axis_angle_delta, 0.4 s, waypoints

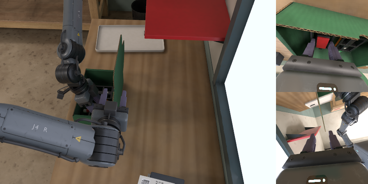R 412 -211 288, -11 97 -20, -99 -9 9, 45. L 302 -89 39, 41 4 -91, -9 100 0, 46. Base. Camera 568 -713 937, -11 63 -77, 99 17 0

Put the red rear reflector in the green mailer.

right position: 0.0 0.0 0.0
left position: 0.0 0.1 2.9; rotation: 0.69 0.73 -0.01 0.1; gripper: 4.8
base: 0.0 0.0 0.0
